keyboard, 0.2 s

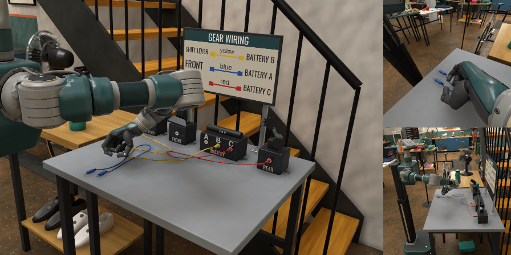R -242 496 1066, -17 80 -58, -96 1 30, 6, tips 17 31 107, 18 62 108, 6 44 74, -10 40 66, -22 39 59. Base. Camera 545, 1 33 94, 100 -4 0

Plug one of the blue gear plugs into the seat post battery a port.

> a12 f9 s2 i4 e9 l1
